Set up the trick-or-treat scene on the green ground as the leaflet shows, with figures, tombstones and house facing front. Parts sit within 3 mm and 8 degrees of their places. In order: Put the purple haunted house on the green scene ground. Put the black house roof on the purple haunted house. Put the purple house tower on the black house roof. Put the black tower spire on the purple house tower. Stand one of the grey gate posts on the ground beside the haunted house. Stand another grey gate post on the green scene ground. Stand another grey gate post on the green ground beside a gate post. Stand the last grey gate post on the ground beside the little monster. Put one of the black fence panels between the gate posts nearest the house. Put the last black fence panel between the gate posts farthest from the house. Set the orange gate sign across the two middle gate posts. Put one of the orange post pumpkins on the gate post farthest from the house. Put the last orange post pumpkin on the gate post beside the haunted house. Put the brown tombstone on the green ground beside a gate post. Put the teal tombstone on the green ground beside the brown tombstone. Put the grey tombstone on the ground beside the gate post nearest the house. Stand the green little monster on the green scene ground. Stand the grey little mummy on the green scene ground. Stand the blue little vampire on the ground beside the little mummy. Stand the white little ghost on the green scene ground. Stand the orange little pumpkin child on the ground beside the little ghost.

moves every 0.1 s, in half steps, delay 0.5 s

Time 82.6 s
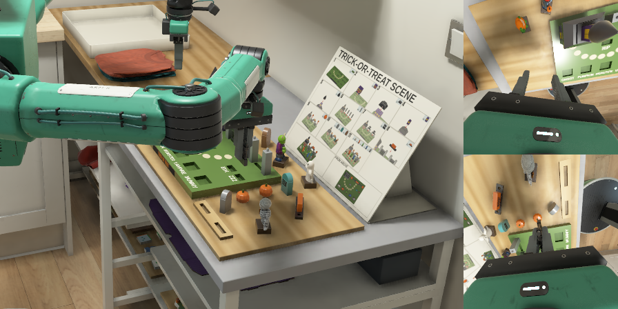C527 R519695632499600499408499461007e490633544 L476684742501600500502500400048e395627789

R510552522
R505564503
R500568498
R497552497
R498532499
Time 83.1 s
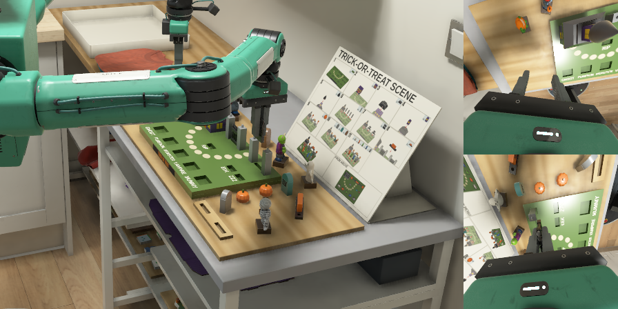C527 R529696660500600499408500460007e493635575 L476684742501600500502500400048e394628789

R498512499
hold
hold
R499498496
hold
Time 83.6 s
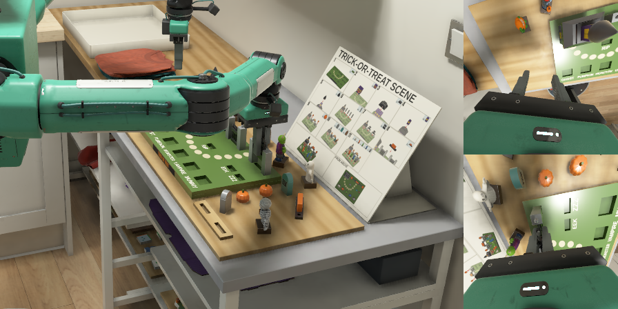C527 R530711663500600500408500460007e493643579 L476684742501600500502500400048e394628789

R500498498
R500500498
R500504498
R500508498502500500500
R498510499
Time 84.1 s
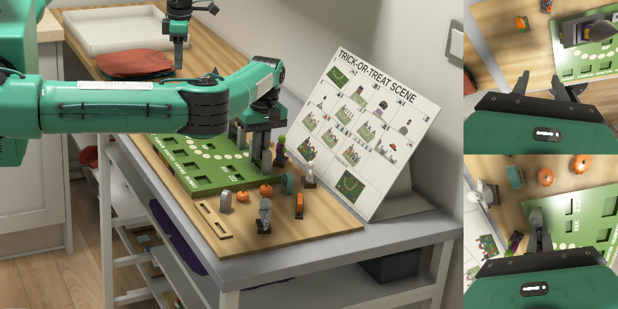C527 R530713663501600500408500460007e493644579 L476684742501600500502500400048e394628789

R497508497
R497508497
R500508498
R500510498
R498510499
R498512499
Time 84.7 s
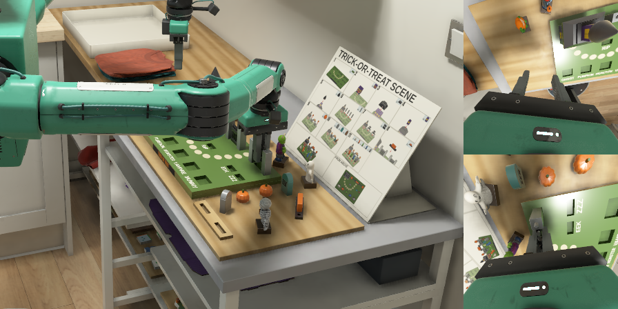C527 R530715664501600500408501460007e493645579 L476684742501600500502500400048e394628789

R500510498
hold
R499500496500500500510
hold
hold
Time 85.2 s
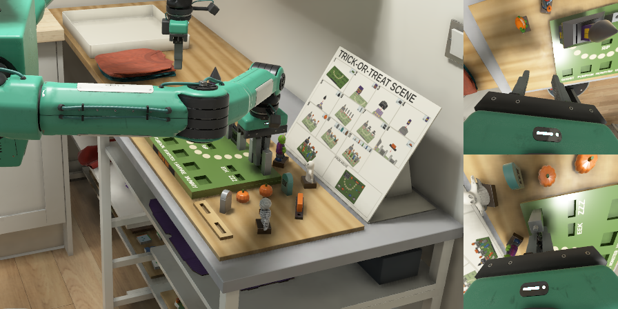C527 R530717663501600500408501460007e493647579 L475684742501600500502500400048e394628789

R498498499
hold
hold
hold
hold
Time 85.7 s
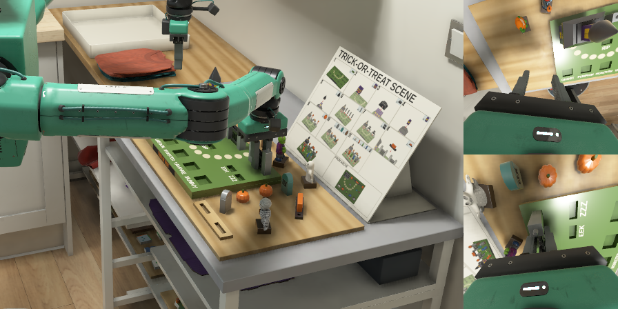C527 R530719663500600500408500460017e493648580 L476684742501600500502500400048e394628789

hold
hold
hold
hold
hold
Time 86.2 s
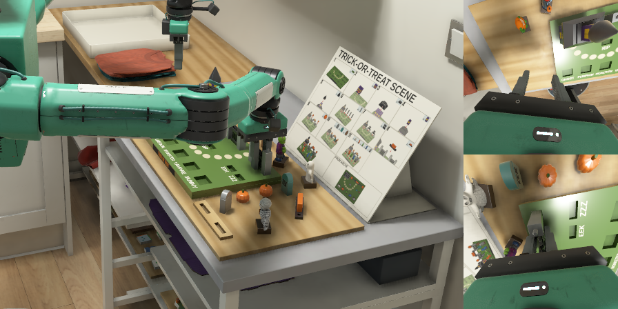C527 R530719663500600500408500460017e493648580 L476684742501600500502500400048e394628789

hold
R497482497
R497464497
R500438498
R499420496500500500513
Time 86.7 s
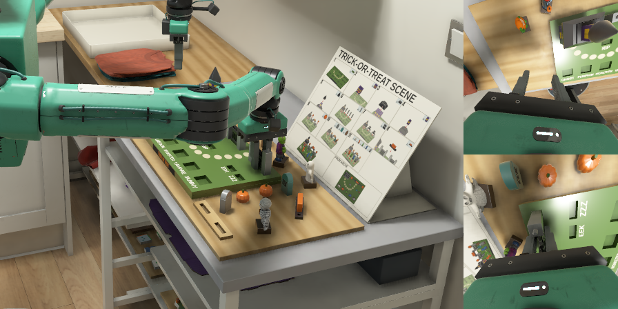C527 R530719663500600500408500460017e493648580 L476684742501600500502500400048e394628789

R502420491500502500500
R505438480500506500500
R521464458500516500500
R534486436500524500500
R546500412500534500500
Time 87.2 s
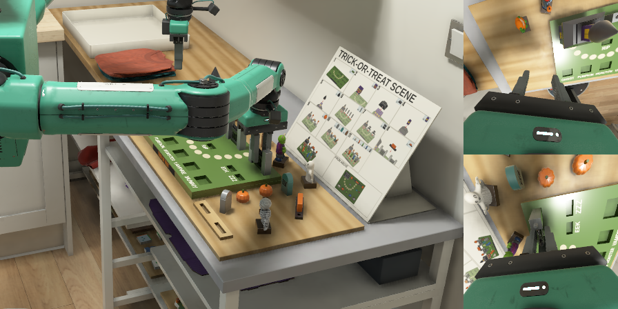C527 R530712663500600500408500460017e493644579 L476684742501600500502500400048e394628789

R555506396500540500500
R559522389500542500500
R556540394500540500500e496520441
R545556413500534500500e496522458
R534562436500526500500e498528476
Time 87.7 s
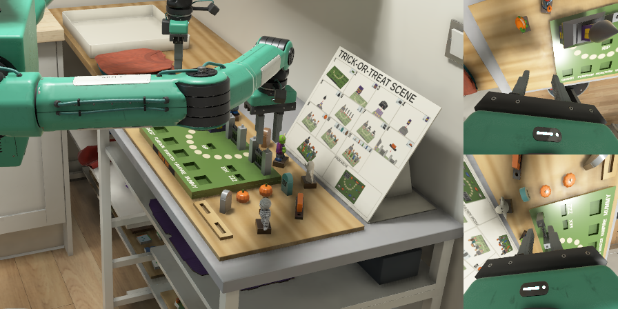C527 R535699655501600500405501470030e493637572 L476684742501600500502500400048e395628789

R518550463500514500500e500528492
R508530482500506500500e500520500
R501512494
hold
hold
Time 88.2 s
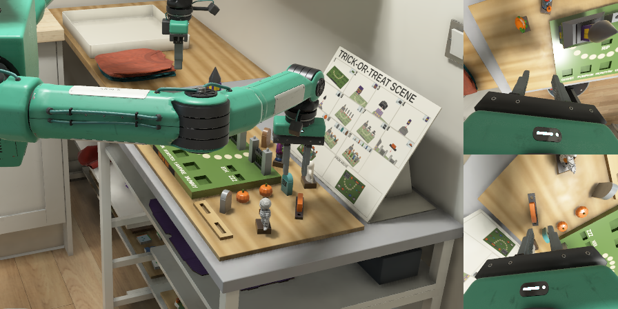C527 R549707629500600500400500505030e493640555 L476684742501600500502500400048e394628789

hold
R498500499
R498506500500498498500
R498518500
R498530499
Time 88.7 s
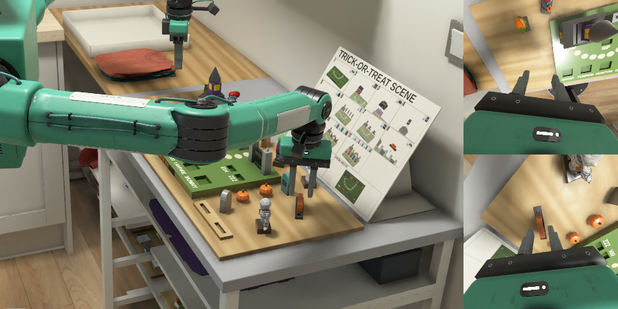C527 R551715624500600500401500512030e493644553 L476684742501600500502500400048e394628789

R498528499
R498520499
R498510499
R500504498
R500500498
hold
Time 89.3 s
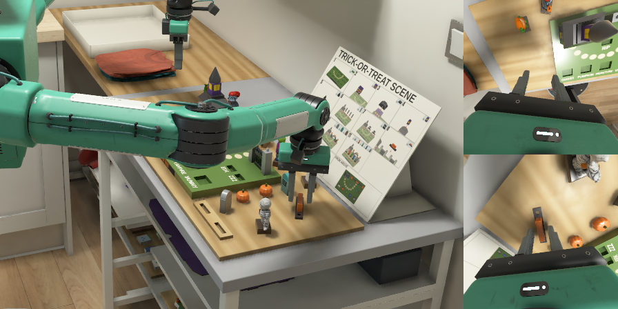C527 R551720624501600500401501511030e493646554 L476684742501600500502500400048e394628789

R497498497500500500470
hold
hold
hold
hold
